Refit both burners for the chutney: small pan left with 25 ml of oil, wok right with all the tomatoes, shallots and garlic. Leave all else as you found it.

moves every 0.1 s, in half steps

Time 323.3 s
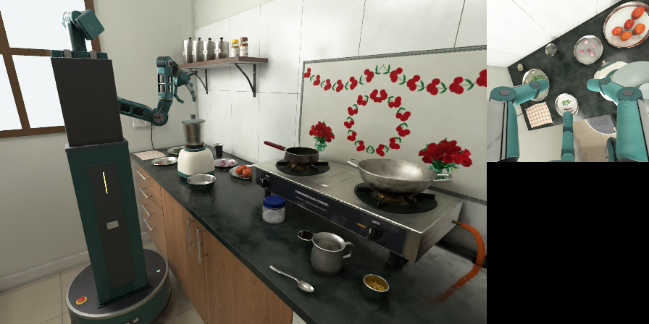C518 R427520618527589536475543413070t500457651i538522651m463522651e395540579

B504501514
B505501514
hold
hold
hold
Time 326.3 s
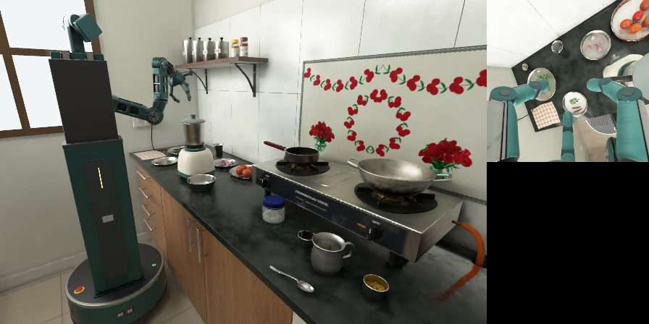C518 R418520630528589535471543414070t500457651i538522651m463522651e385540592

B515499538
B513498538
B512498537
B511498539
B511498542
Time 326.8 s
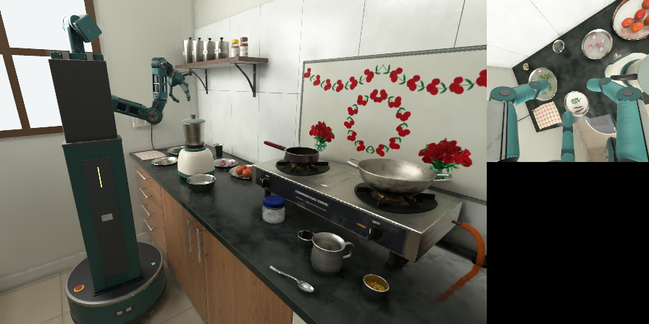C518 R417520632528589535470543414070t500457651i538522651m463522651e383540594

hold
hold
hold
hold
hold
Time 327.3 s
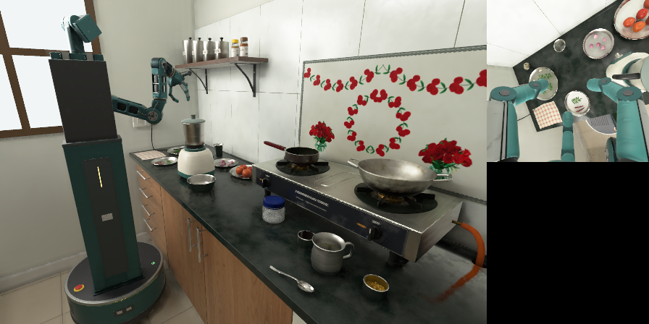C518 R416520633528589535471543414070t500457651i538522651m463522651e382540595

hold
hold
hold
hold
hold
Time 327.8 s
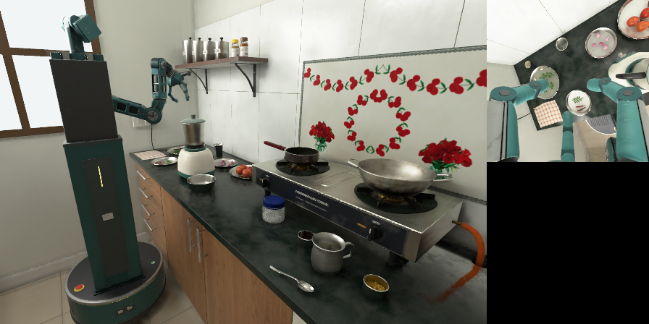C518 R414520636527589535473543414070t500457651i538522651m463522651e381540597

hold
B500500500
hold
hold
hold
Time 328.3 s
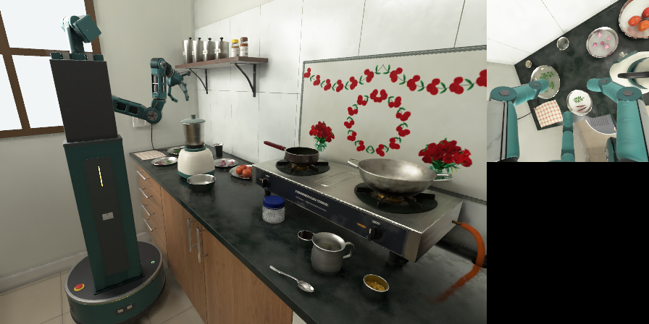C518 R414520637527589535473543414070t500457651i538522651m463522651e381540598

hold
hold
hold
hold
hold
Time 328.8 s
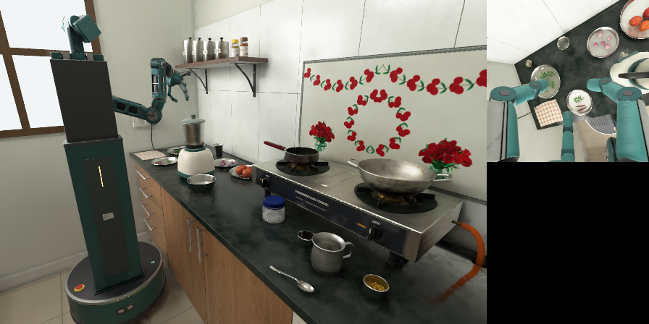C518 R413520637527589536473543414070t500457651i538522651m463522651e381540598

hold
B500500500
hold
hold
hold
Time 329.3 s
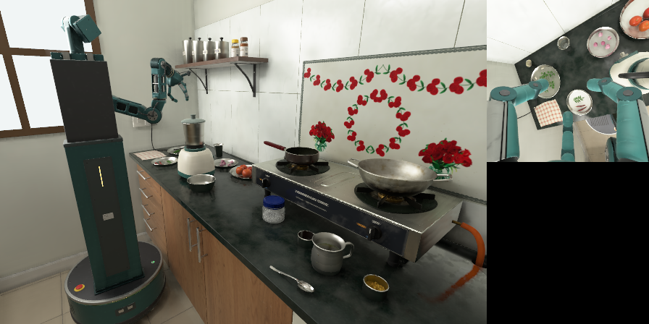C518 R413520637527589536473543414070t500457651i538522651m463522651e381540598

hold
hold
B500500508
B500500525
R500500500 B501500546
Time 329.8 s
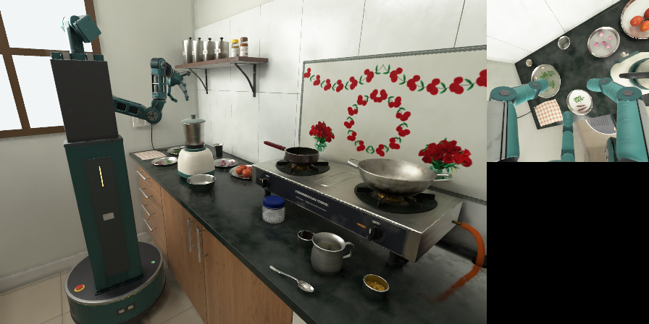C518 R413520638527589536475543413070t500457651i538522651m463522651e381540598

R500500500 B503500563
R499500502 B506500572
B509499572
B506498552
R492500508 B503498520
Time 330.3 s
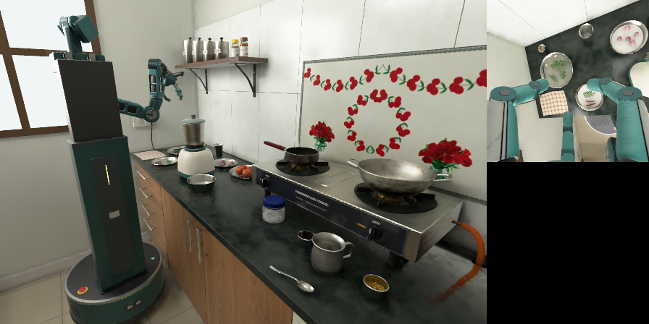C518 R396520656520589540490542410070t500457651i538522651m463522651e372540611

B510498504
R512498484 B524498500
R503500497 B539499507
B550499513
B556500513
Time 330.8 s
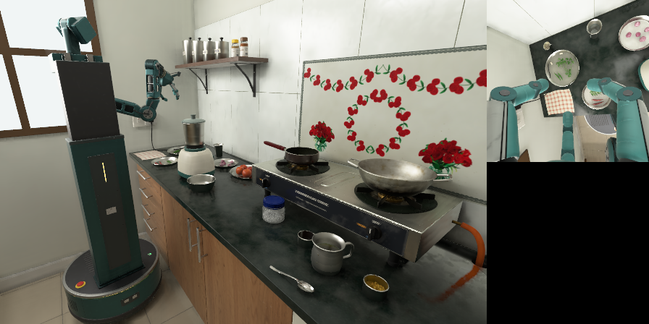C518 R389520664520589540488543410070t500457651i538522651m463522651e362540621

B557501513
B553501513
B544501510
B532501509
B517501508
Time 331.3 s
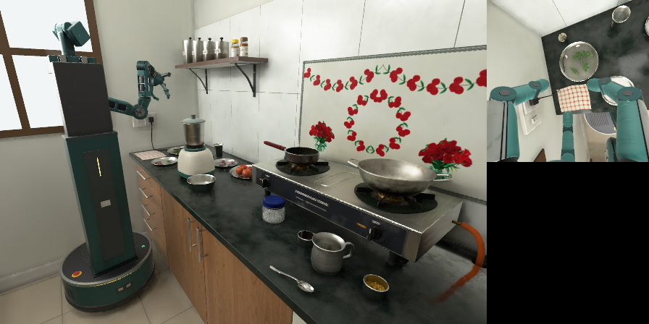C518 R369520686520589540490542410070t500457651i538522651m463522651e344540641

hold
hold
hold
hold
hold
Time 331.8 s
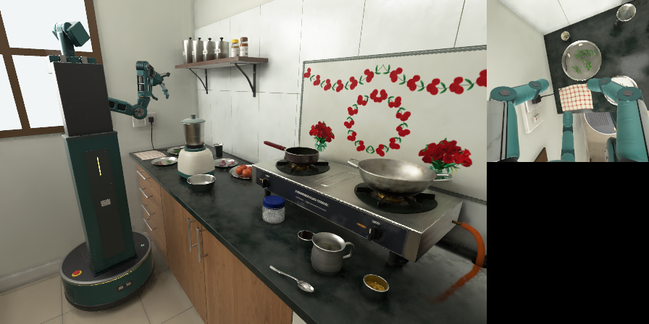C518 R368520687519589540491543410070t500457651i538522651m463522651e343540643

hold
hold
hold
R507520511498496499500 B500500500
R514542527493492498500
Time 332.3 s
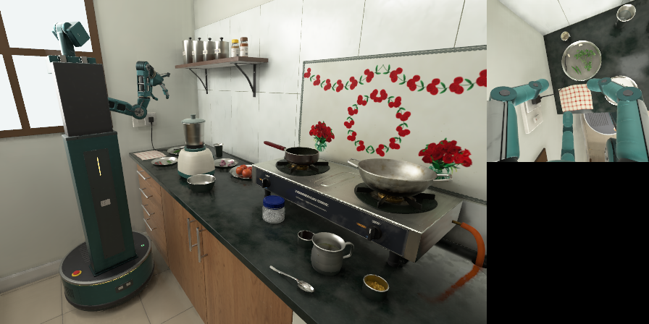C518 R368521688520590540492542410070t500457651i538522651m463522651e342541643

R520564544491488496500
R525576553489484497500
R529584554486484495500
R529584554488482495500
R530584556488482495500
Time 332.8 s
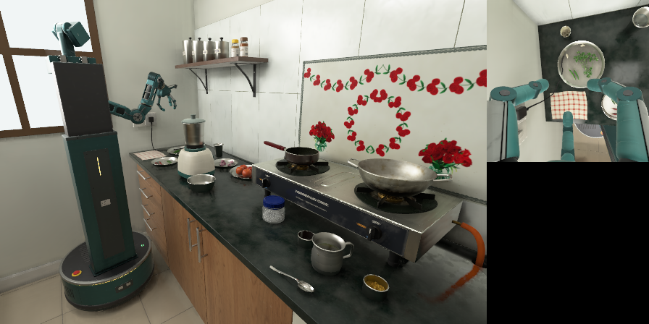C518 R375541701517593532506532405070t500457651i538522651m463522651e336549648

R530584556488484495500
R528584557488484495500
R527582555488484495500
R530582556488482493500
R529580554490484492500
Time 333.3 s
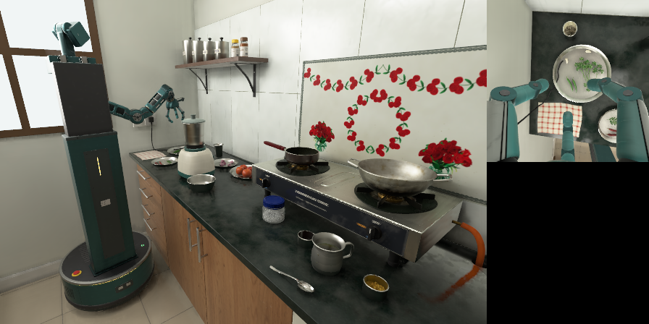C518 R383564716516596523522519405070t500457651i538522651m463522651e332549654

R526576551490486494500
R525566545491486496500
R520550536493488496500
R513534525497492497500
R509520516499496498500
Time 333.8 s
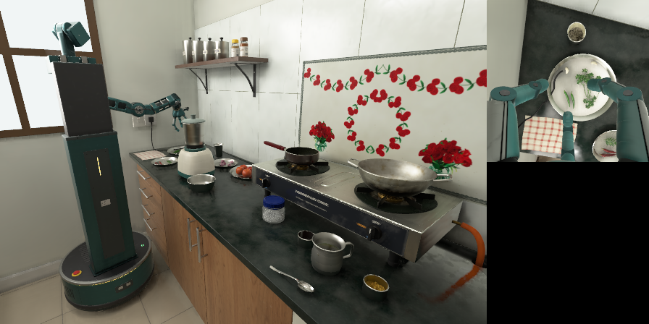C518 R388581727517597517534511407070t500457651i538522651m463522651e333538660

R505512509499498498500
hold
hold
hold
R500500500
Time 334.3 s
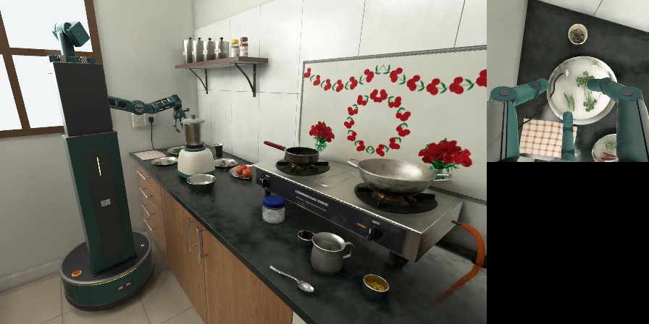C518 R389582728517597517535510407070t500457651i538522651m463522651e334536661

R498500501
B500500499
hold
R499500502 B500500497
R499500502500498500500 B500500496
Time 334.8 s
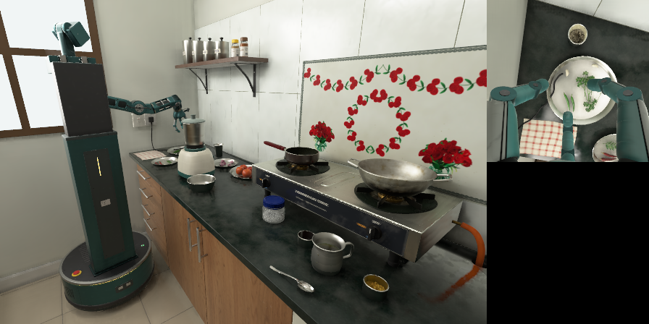C518 R389583728517597517534510407070t500457651i538522651m463522651e334536661

R497498503 B500500496
R495500504 B500500496
R493500504 B500500495
R491500505500498500500 B500500494
R491500506 B500500493
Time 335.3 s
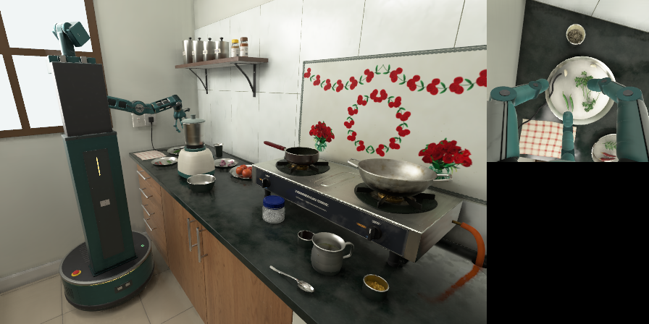C518 R390582727517597517534510407070t500457651i538522651m463522651e334537661

R492500508500498500500 B500500493
R490498509500498500500 B500500492
R484500511500496500500 B500500491
R484500511 B500500491
R485498512500498500500 B500500491
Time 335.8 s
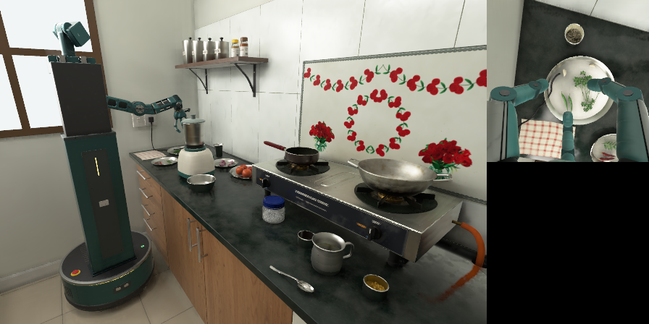C518 R391583727517597517534510406070t500457651i538522651m463522651e335538660

R485498512500496500500 B500500490
R483500513500496500500 B500500489
R481500515500496500500 B500500488
R481500515500496500500 B500500487
R479500516500496500500 B500500487
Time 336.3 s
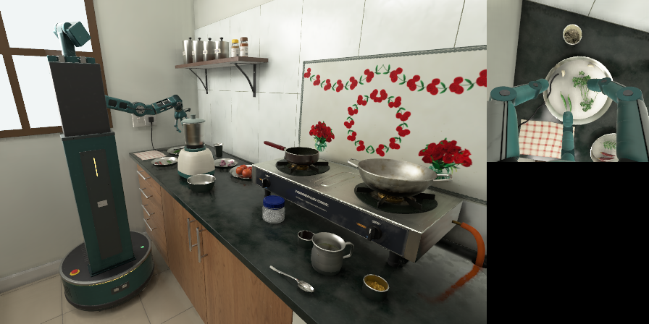C518 R392582726518597517533510406070t500457651i538522651m463522651e335539660

R478502516500494500500 B500500487
R476500519500494500500 B500500486
R476498519500496500500 B500500485
R476498519500496500500 B500500485
R475500521500494500500 B500500485
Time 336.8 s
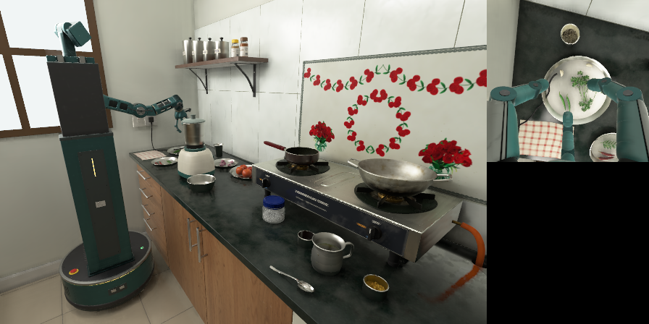C518 R392582725518597516532510406070t500457651i538522651m463522651e336541660

R473500524500494500500 B500500484
R473500522500494500500 B500500483
R471500522500494500500 B500500483
R469500523500492500500 B500500482
R469500525500492500500 B500500482
